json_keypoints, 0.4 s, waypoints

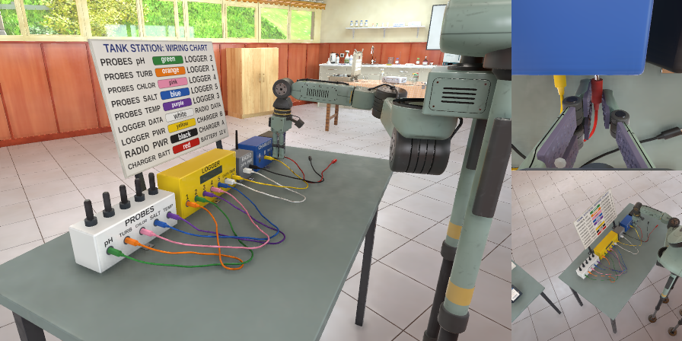R 712 -330 51, 5 0 -100, 0 -100 0, 11. Base. Camera 199 833 436, 44 -83 -34, -88 -47 0
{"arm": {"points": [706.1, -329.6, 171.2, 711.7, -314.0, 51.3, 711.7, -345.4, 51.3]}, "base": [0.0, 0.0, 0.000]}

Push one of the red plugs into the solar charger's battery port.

{"arm": {"points": [712.3, -329.8, 171.2, 716.9, -320.4, 51.2, 717.0, -340.4, 51.3]}}
